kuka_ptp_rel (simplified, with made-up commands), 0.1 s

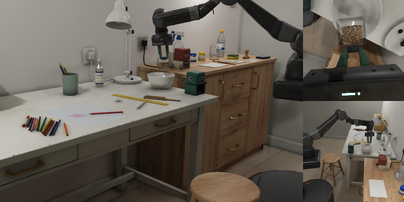R joints -17 67 37 -16 83 95, 764 85 918, -2 -29 -96, 97 24 -9, 27. Torso joints 454. Camera -15 1974 1185, 40 -88 -25, -91 -42 3

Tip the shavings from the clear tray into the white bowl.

PTP_REL {A1 0.08, A2 0.44, A3 -0.58, A4 -1.05, A5 0.53, A6 -0.08}
GRIP(0.0)
